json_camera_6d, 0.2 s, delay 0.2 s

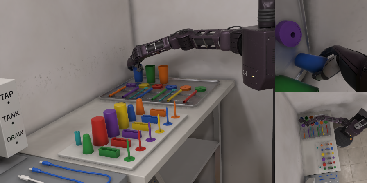R -3 -130 2057, 42 36 83, -88 -7 47, 49, tips 12 8 105, 20 69 105, 5 70 105, -8 34 49, -18 33 44. Base. Camera 555, -9 -95 -29
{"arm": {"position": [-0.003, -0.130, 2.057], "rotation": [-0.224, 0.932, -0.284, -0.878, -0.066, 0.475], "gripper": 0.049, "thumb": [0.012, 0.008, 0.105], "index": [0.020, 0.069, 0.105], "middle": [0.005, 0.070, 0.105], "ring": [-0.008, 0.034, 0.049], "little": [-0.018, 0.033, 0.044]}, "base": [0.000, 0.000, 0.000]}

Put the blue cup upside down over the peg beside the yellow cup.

{"arm": {"position": [-0.016, -0.155, 2.021], "rotation": [-0.298, 0.851, -0.433, -0.877, -0.066, 0.475], "gripper": 0.034, "thumb": [0.013, 0.023, 0.103], "index": [0.019, 0.062, 0.105], "middle": [0.005, 0.062, 0.104], "ring": [-0.009, 0.035, 0.047], "little": [-0.018, 0.035, 0.043]}, "base": [0.000, 0.000, 0.000]}
